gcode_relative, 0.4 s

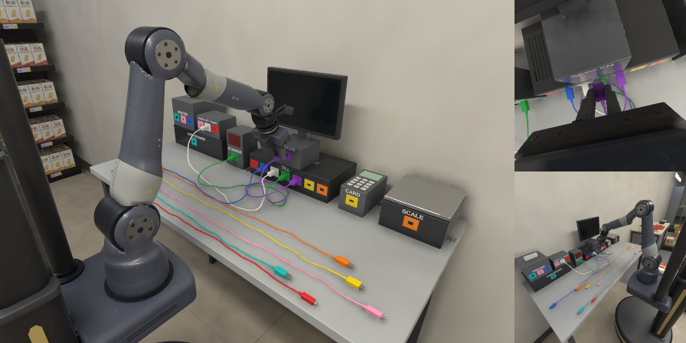R 589 -15 135, 47 1 -88, 0 -100 -1, 20. Base. Camera -187 -618 551, 67 60 -44, 67 -74 0

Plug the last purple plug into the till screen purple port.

G91 G1 X15.6 Y-0.5 Z-1.3 A0.0 B0.0 C0.0 S0.0
